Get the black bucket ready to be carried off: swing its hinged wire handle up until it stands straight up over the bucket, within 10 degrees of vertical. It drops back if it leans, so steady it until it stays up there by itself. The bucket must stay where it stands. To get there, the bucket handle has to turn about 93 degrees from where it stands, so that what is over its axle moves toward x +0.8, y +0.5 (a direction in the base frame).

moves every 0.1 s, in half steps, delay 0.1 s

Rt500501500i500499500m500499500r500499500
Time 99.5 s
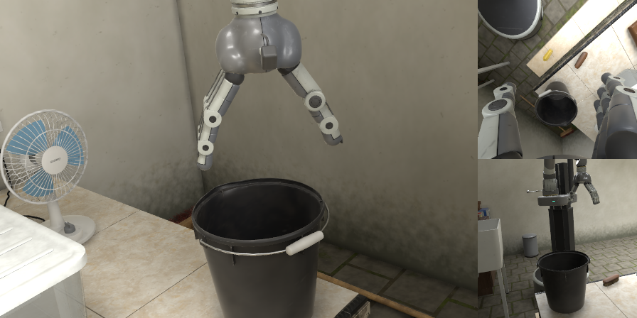C522 R501572439500600500400500494153t500408676i530590678m500590678r470590678e582464398

R503504501501500502500t500509500i500491500m500491500r500491500
R507508503502502503500t500512500i500488500m500488500r500488500
R517518507503506508500t500511499i500489499m500489499r500489499
R525530512505510514500t500508499i500490499m500490499r500490499
R534542518506514520500t500507500i500489500m500489500r500489500
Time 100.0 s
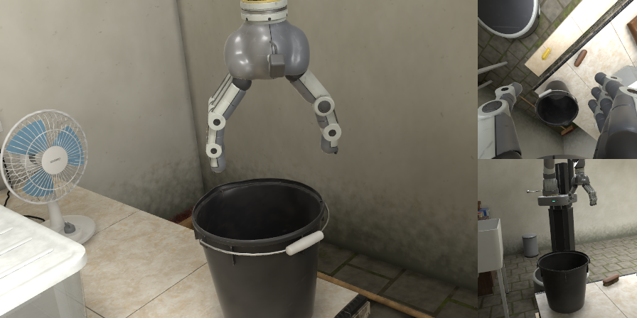C522 R504576440494600503400494499131t500421676i530575678m500575678r470575678e586462398

R542554522509518523500t500506500i500488500m500488500r500488500
R549562525510520525500t500507500i500488500m500488500r500488500
R550566526511520526500t500507499i500488500m500488500r500488500
R550566526510520529500t500508499i500488500m500488500r500488500
R548566528510520529500t500509500i500488500m500488500r500488500
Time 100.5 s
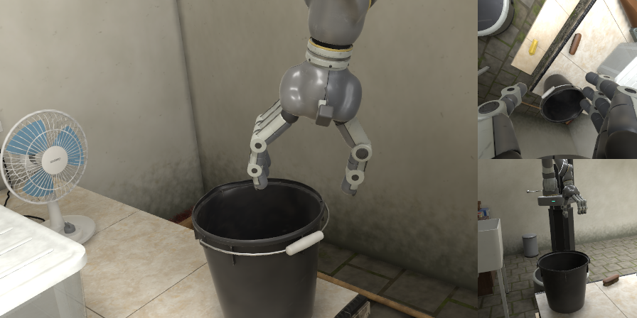C522 R516593448472595514406470515102t500431676i530557678m500557678r470557678e595459399

R548568528512520528500t500510500i500495500m500495500r500495500
R545570527512520528500t500511500i500495500m500495500r500495500
R544570528512520528500t500511500
R543570531512520528500t500505500i500499500m500499500r500499500
R542572532512520528500t500506500i500495500m500495500r500495500
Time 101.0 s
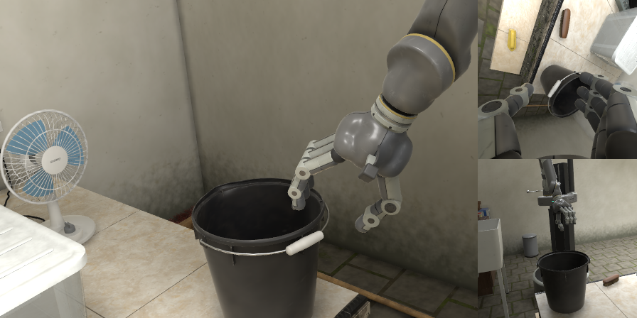C522 R527612456453583530421445528081t500444676i530549678m500549678r470549678e598466412

R538572534512522528500t500503500i500499500m500499500r500499500
R535574537512522528500t500505500
R531574537512520528500t500510500i500496500m500496500r500496500
R521572541512520528500t500502500i500501500m500501500r500501500
R512570543512520528500
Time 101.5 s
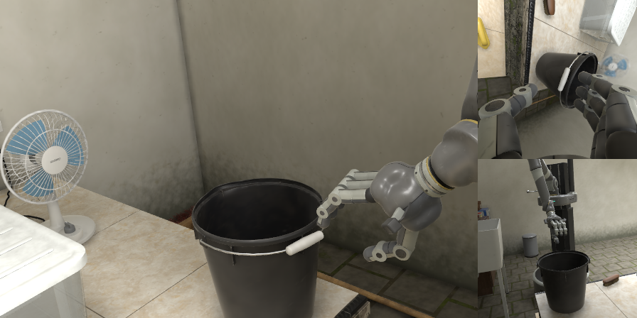C522 R535631467441565548445424535071t500452676i530546678m500546678r470546678e602491436

R504562538510518525500
R497550534509514520500
R492534527507510514500
R490520517504506509500
R494508509502504506500
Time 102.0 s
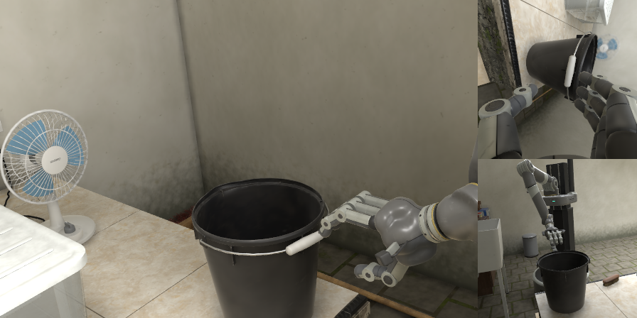C522 R534643476438551559463414535075t500450676i530548678m500548678r470548678e607514447

R498502504501502502500
hold
hold
hold
R495500506
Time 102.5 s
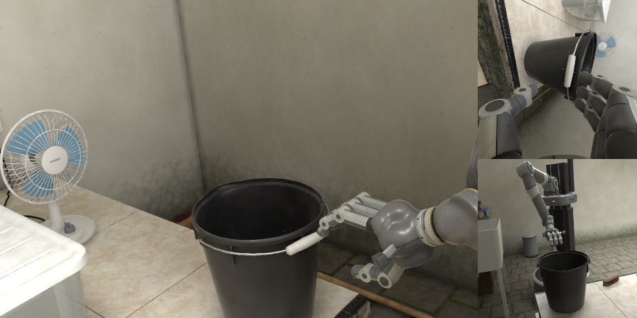C522 R534643476438550560464413535075t500450676i530548678m500548678r470548678e607515447

R487502514
R476502529
R467500540
R461500546
R460500547
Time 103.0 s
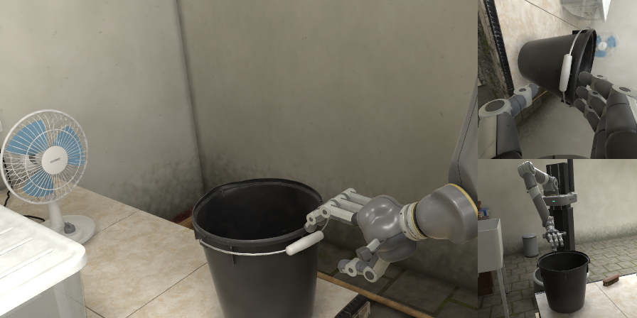C522 R526643485438550560464413535075t500450676i530548678m500548678r470548678e603516447

R463498542
R471494535
R479488526
R484482519
R491478511498502497500
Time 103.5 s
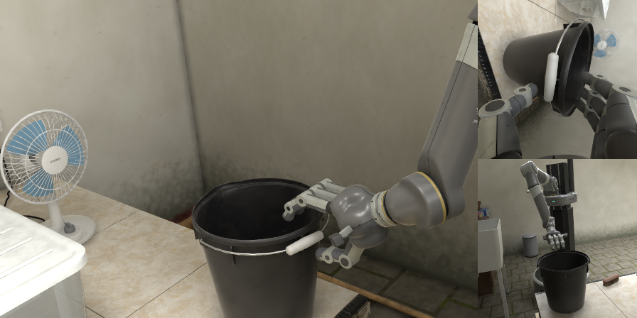C522 R518641494438550560464413535075t500450676i530548678m500548678r470548678e598515445

R496472505494502495500
R498464504491502494500
R497458507489504491500t500501500
R495452506486504487500t500506500i500497500m500497500r500497500
R493446507483504485500t500512499i500494500m500494500r500494500
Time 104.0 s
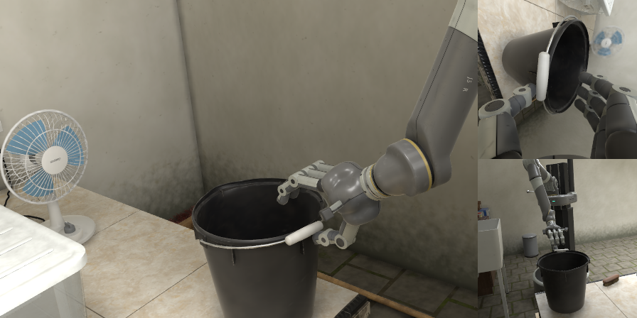C522 R517631495444560557459420543075t500450676i530547678m500547678r470547678e595500439

R490442514481506484500t500520497i500490499m500490499r500490499
R486442522480506482500t500520496i500490499m500490499r500490499
R479446529479506483500t500518496i500491499m500491499r500491499
R476450536479506483500t500506499i500497500m500497500r500497500
R474452540480504482500t500492503i500499501m500499501r500499501
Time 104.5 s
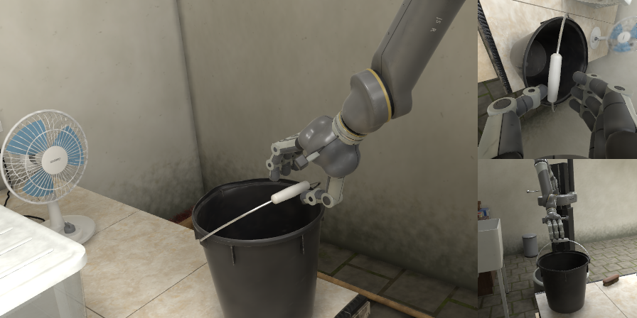C522 R513617502457577547450437559040t500472672i530535677m500535677r470535677e586486426

R471454539480506482500t500492504i500499501m500499501r500499501
R471458542480506482500t500491503
R469462546480506482500
R470472548481506484500t500497501
R469478546483504485500
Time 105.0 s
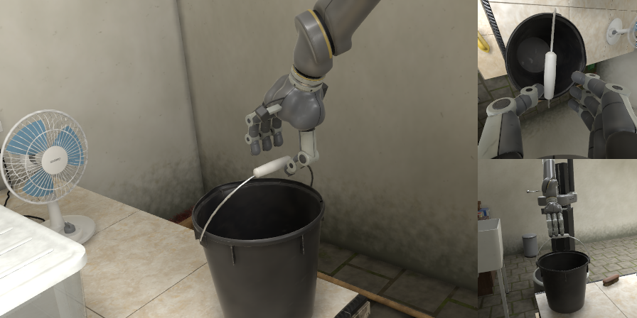C522 R505606513473591533445458572050t500462676i530534678m500534678r470534678e570492421

R472484541486504487500
R475490537489504491500t500501499
R477494533489504491500t500503499
R483496529492504491500
R486496522494502495500
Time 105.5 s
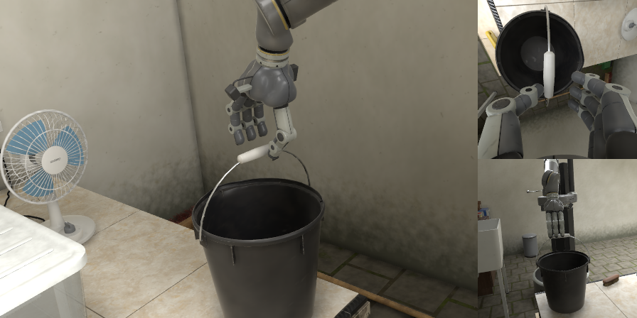C522 R498604523484596522443473578049t500462676i530534678m500534678r470534678e563514427

R492496513
hold
hold
hold
Rt500499500i500501500m500501500r500501500
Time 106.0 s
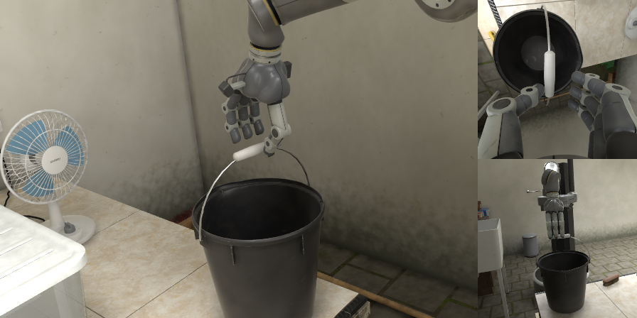C522 R497603524485597521443474578048t500463676i530534678m500534678r470534678e563520429

Rt500491500i500509500m500509500r500509500
Rt500488500i500512500m500512500r500512500
hold
hold
hold
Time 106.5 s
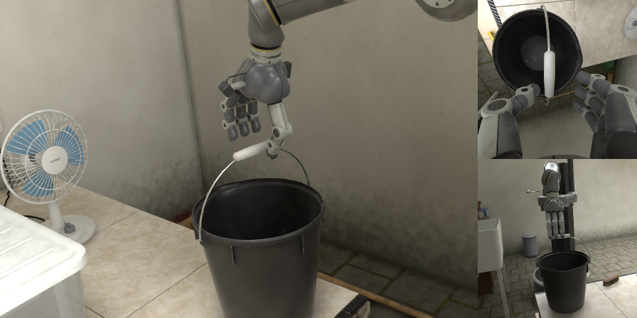C522 R497603524485597521443474578070t500452676i530546678m500546678r470546678e563520429

hold
R500496500i500501500m500501500r500501500
R501488497
R502474496
R504460495
R507446493
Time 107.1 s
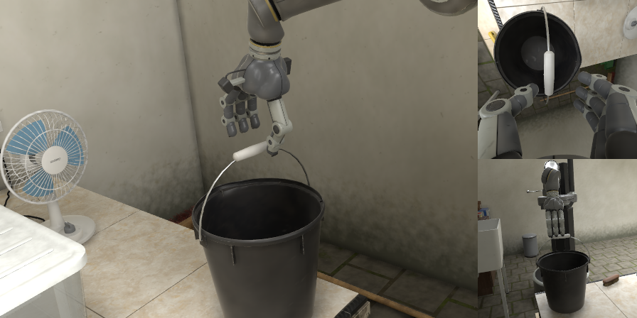C522 R497599524484597521443474578072t500452676i530546678m500546678r470546678e564516428

R508430490
R508422487
R510420486
R509430489
R508442490
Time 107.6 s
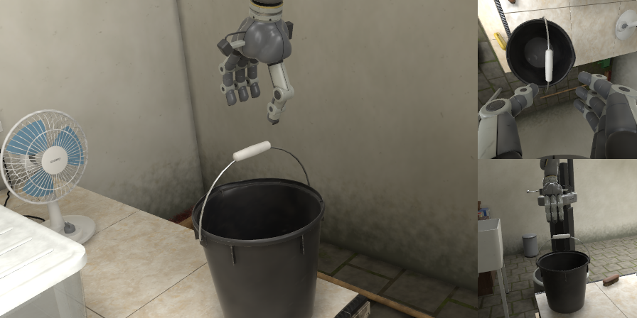C522 R500580521484596521443473578072t500451676i530546678m500546678r470546678e566503424

R507460493
R504474495
R501488497
R500496500
R500500500
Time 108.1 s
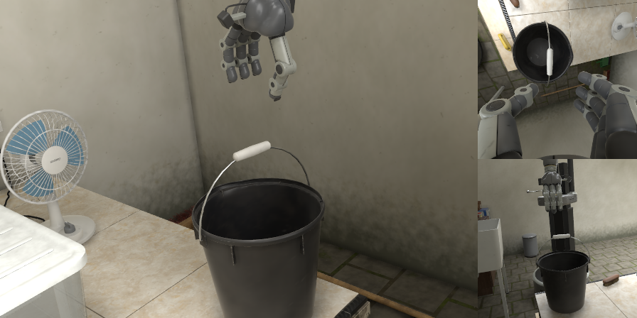C522 R501571519484597521443474578072t500451676i530546678m500546678r470546678e567500423

hold
hold
hold
hold
hold
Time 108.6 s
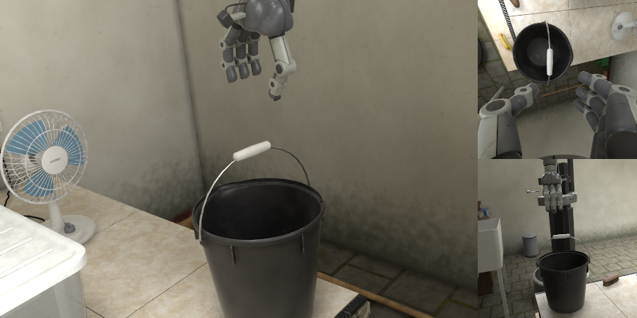C522 R501571519485597521443474578072t500451676i530546678m500546678r470546678e567500423

hold
hold
hold
hold
hold
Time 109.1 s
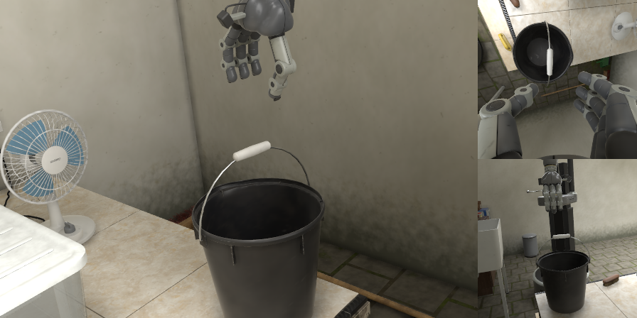C522 R501571519485597521443474578072t500451676i530546678m500546678r470546678e567500423

done
